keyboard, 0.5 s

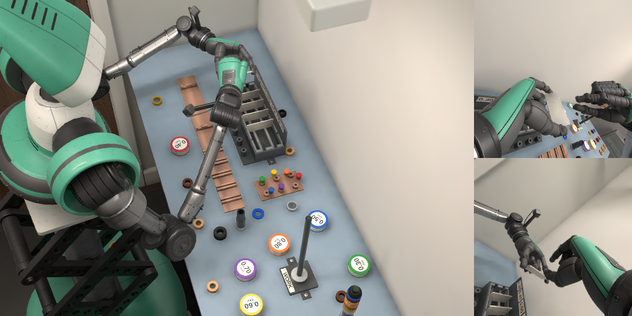R -10 1252 1226, 23 66 71, -10 -71 69, 9, tips 15 30 124, 16 63 126, 7 44 74, -10 40 66, -21 39 60. L -3 1301 1261, 22 18 -96, -97 0 -22, 54, tips 15 1 125, 15 -93 126, 6 -44 63, -10 -43 56, -22 -42 51. Base. Camera 1540, 0 80 60, 100 0 0

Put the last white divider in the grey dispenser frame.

R> d2 f5 w7 L> d2 r7 w9 k3 l1 x15
